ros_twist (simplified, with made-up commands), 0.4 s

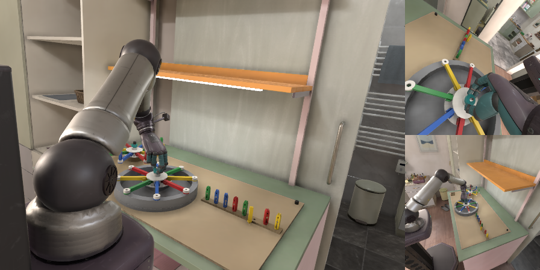R 550 221 96, 6 4 -100, -34 -94 -6, 20, tips 16 28 125, 24 62 125, 6 63 124, -10 42 57, -22 41 51. Base. Camera -179 -339 483, 86 45 -26, 48 -87 8

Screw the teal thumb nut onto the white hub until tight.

twist: {linear: {x: 0.001, y: 0.000, z: -0.002}, angular: {x: -0.03, y: -0.04, z: 0.75}}
gripper: {position: 0.044}
thumb: {thumb_x: 0.000, thumb_y: -0.029, thumb_z: -0.001}
index: {index_x: 0.001, index_y: 0.037, index_z: 0.000}
middle: {middle_x: 0.000, middle_y: 0.032, middle_z: -0.001}
ring: {ring_x: 0.000, ring_y: -0.005, ring_z: 0.007}
little: {little_x: -0.003, little_y: -0.003, little_z: 0.007}
cmd_vel: {linear: {x: 0.000, y: 0.000}, angular: {z: 0.000}}
